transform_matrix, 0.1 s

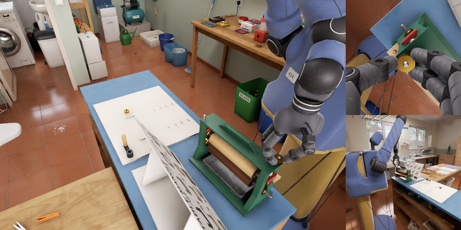R 420 263 1109, 0 -1 -100, 89 -46 1, 16, tips 0 -19 176, 15 20 178, -15 19 178. Base. Camera 831 580 1595, -21 -75 -62, -96 27 0
matrix: 0.464 0.886 0.003 0.420 0.886 -0.464 -0.012 0.263 -0.009 0.008 -1.000 1.109; gripper: 0.016; thumb: 0.000 -0.019 0.176; index: 0.015 0.020 0.178; middle: -0.015 0.019 0.178
base: 0.000 0.000 0.000

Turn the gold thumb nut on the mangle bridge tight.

matrix: 0.805 0.593 0.008 0.420 0.593 -0.805 -0.011 0.263 0.000 0.014 -1.000 1.109; gripper: 0.001; thumb: 0.000 -0.001 0.168; index: 0.015 0.006 0.173; middle: -0.015 0.007 0.173
